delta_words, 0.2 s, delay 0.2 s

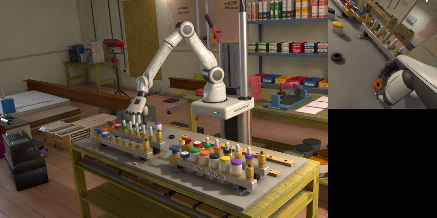R -191 688 2072, 1 100 0, -42 0 -91, 39, tips 21 37 176, 33 96 178, 9 97 177, -14 57 94, -30 55 84. Base. Camera 742, -2 27 96, 100 8 0

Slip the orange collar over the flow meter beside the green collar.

R down 15 tipaway 0 close 2t500501500i500497500m500498500r500500500l500500500 B500500500
